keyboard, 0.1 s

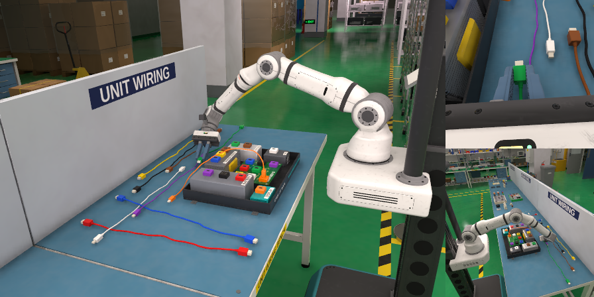R -114 601 1430, -24 58 -78, -96 0 29, 18. Base. Camera 636, -1 37 93, 100 4 0

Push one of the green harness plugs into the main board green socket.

> d13 r21 s1 i5 l1 x18
